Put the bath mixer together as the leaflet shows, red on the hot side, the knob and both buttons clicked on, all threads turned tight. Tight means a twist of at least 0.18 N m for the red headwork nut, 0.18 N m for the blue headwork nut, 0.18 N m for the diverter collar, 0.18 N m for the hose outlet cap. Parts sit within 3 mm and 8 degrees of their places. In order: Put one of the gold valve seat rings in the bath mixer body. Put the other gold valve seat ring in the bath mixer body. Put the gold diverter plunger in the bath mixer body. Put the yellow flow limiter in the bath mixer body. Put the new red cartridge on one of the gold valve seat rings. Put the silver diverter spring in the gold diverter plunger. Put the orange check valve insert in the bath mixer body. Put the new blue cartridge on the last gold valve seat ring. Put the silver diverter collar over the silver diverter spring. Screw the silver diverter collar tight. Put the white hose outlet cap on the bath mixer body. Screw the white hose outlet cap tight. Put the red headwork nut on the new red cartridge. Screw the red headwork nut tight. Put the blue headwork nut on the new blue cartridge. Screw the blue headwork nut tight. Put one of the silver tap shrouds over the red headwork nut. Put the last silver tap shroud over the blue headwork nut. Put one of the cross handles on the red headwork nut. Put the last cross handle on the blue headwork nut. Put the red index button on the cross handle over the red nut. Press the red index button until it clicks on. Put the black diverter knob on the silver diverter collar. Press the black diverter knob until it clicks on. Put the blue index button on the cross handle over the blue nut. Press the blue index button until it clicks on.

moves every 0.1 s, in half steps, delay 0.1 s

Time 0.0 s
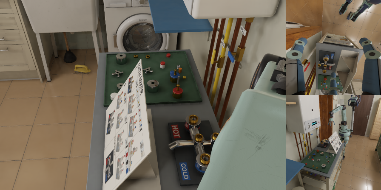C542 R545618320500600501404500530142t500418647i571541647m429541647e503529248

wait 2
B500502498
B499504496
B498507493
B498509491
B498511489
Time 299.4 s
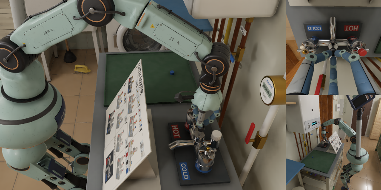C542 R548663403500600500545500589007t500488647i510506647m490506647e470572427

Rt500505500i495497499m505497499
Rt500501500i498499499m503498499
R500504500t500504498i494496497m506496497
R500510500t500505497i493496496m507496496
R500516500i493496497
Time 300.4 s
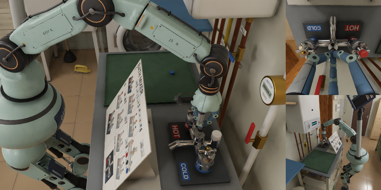C542 R548665403501600500545499589000t500493646i506503646m494503646e471573427

R500556500i485492491
Rm515491491
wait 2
R500528500t500508496i488493493m512493493
R499502502t500496499i500500498m500500498
R485482514t500483500i514508500m486508500
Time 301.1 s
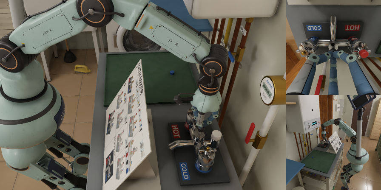C542 R548665403501600500545500589000t500493646i506503646m494503646e471573427

R470466533t500480500i518511500m481511500
R452468559t500484501i516510501
R443482580
R448502590
R456522593
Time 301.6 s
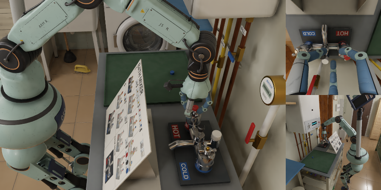C542 R539660415501600500545500589038t500472647i523513646m476513646e463560434

R466548586
R477568574
R481572577
R485562586500500500500
R486542595
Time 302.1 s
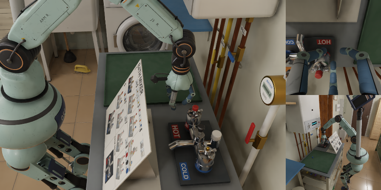C542 R531673438500600500545500589041t500471647i524514646m475514646e462558443

R488526603
R492518608
R498516610
R503516609
R504516607
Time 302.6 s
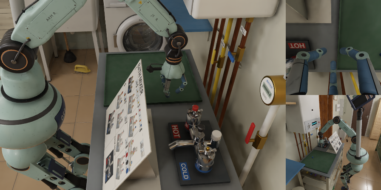C542 R528681466500600500545500589041t500471647i524514646m475514646e464561456

R507518607
R511518609
R514516607
R514516607
R517518606
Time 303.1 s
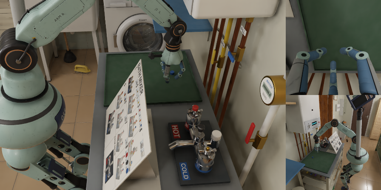C542 R531685495500600500545500589041t500471647i524514646m475514646e467569471

R521516601
R519514583
R512510561
R506506533
R502502511
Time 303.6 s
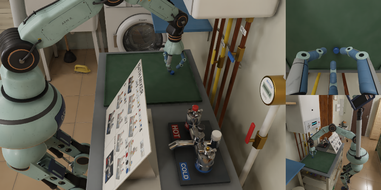C542 R535689519500600500545500589041t500471647i524514646m475514646e470582483

R500500500
hold
R501504498t500505500i496498500m504498500
R501522498
R501540498t500505500i496498500
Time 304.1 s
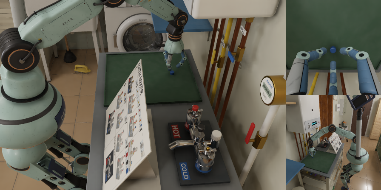C542 R536689521500600500545500589039t500472647i524514646m476514646e470583484

R501542498498500499500t500505500i496498500m504498500
R501530498t500505500i496498500m504498500
R500516500t500505500i496498500
R500508500t500505500i496497500m504498500
Rt500505500i496497500m504498500
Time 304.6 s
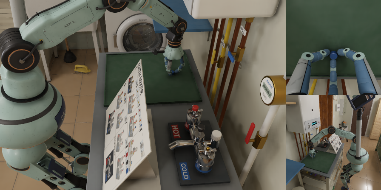C542 R536698520500600500545500589023t500482647i517510646m482510646e472588485

Rt500505500i496497500m504498500
Rt500501499i499499499m501499499
Rt500506497i493496496m507496496
R500498500t500510494i487493492m513492493
R499482497t500513493i484491490m516491491
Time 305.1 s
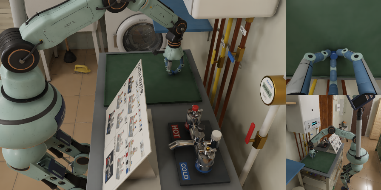C542 R536698520500600500545500589018t500485647i515508646m484509646e472588485

R496464488t500512494
R486458464i485492492
R478462437
R474470417
R475478405
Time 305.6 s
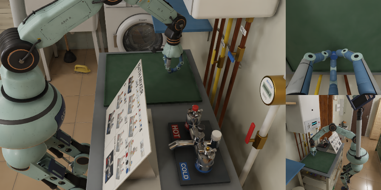C542 R533690513501600500545500589016t500486646i514508646m485509646e469578480

R480482402
R485482401
R491482400
R497482398
R499484398
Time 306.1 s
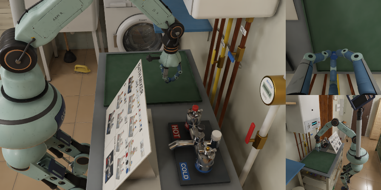C542 R528684486501600500545500589016t500486646i514508646m485509646e466565466

R503484400499500502500
R507482401
R508484399
R511482399
R514480401
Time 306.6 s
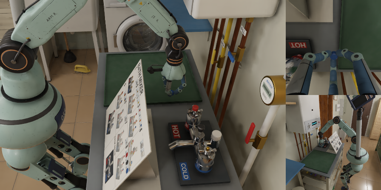C542 R529680458500600500545500589016t500486646i514508646m485509646e464560453

R516472405
R517462408500500500500
R516446416
R517436425
R520446421
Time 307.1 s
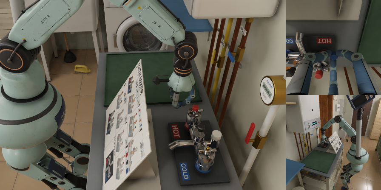C542 R533670433500600500545500590016t500486646i514508646m485509646e463558441

R522466411
R526486404
R529496401
R531502400
R531504400
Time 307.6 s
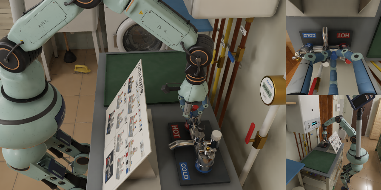C542 R540662406500600500545500589016t500486646i514508646m485509646e466565428

R532504403
R533502409
R529502425
R521502444
R511502469
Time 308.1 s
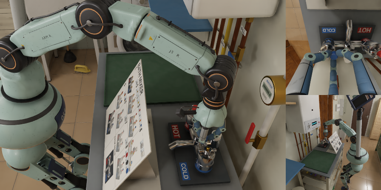C542 R548662383500600500545500589016t500486646i514508646m485509646e472580416

hold
hold
hold
Rt500511495i484493492
hold
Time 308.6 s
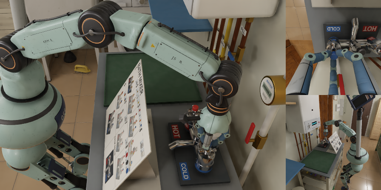C542 R549662380500600500545500590016t500486646i514508646m485509646e472581415

R503508499
R504516501
R503518499
R501514498
R500508500
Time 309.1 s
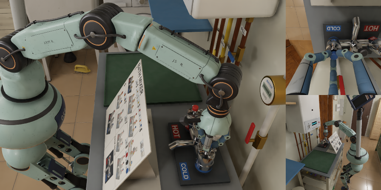C542 R550665380500600500545500590016t500486646i514509646m485509646e473583415

R500504500
R500502500502500501500
R500500500
hold
Rt500508496i488494494m513494494
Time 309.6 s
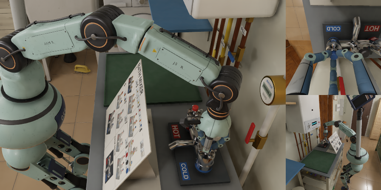C542 R550666380500600500545500589016t500486646i514509646m485509646e473584415

Rt500503499i496498498m504498498
Rt500499500i501501500m499500500
Rt500497500i503502500m497501500
Rt500496500i503502500m497502500
hold
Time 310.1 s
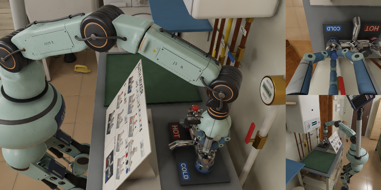C542 R550666380500600500545500589020t500484646i516510646m483510646e473584415

Rt500496500m499501500
Rt500497500i501500500
R500498500t500497500i501500500
R501484503
R501470503i501500500
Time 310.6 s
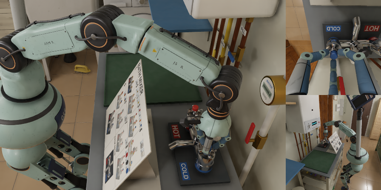C542 R550666380500600500545500589027t500478646i518511646m481511646e473584415

R501476503
hold
hold
hold
Rt500504500i497498500m503498500
hold
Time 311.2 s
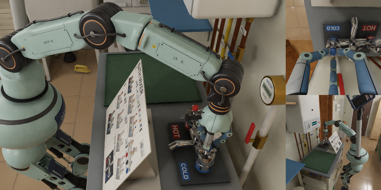C542 R550662381500600500545500589028t500478646i519511646m481511646e473583415

Rt500504500i496498500m503498500
Rt500504500i496498500m503498500
Rt500504500i496498500m503498500
Rt500504500i496498500m503498500
Rt500504500i496498500m504498500
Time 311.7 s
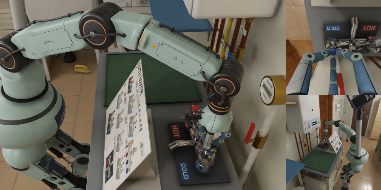C542 R550662381500600500545500589015t500485646i513508646m486508646e473583415

Rt500504500i496498500
Rt500504500i496498500m504498500
Rt500504500i496498500m504498500
Rt500504500i496497500m504498500
Rt500504500i496497500m504498500
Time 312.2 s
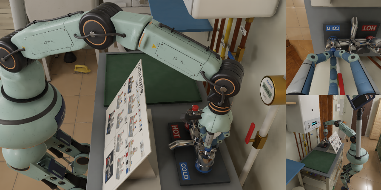C542 R550662381500600500545500589005t500490646i509505647m490506646e473583415

Rt500504500i496497500m504498500
R500506500m504497500
R498514499t500504498i495497497m504497498
R498520499t500506498i493496496m506496497
R498526499t500506497i493496496
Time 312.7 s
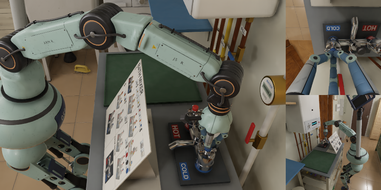C542 R550663381500600500545500590000t500493648i506504648m493504648e473583415

R500534500t500507497i491495496m508495496
R500544500t500511494i486492492m513492492
R500548500t500513493i484490490m515491490
R500554500
R501556498
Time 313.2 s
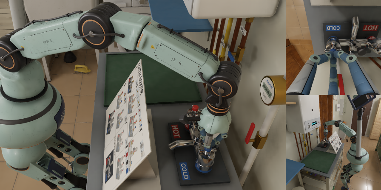C542 R550663381501600500545500590000t500494647i506504647m494504647e473583415

hold
hold
R501526498t500507496i489493493m510494493
R500500500t500487501i507503500m492504500
R495476507t500468501i529516501m472516501
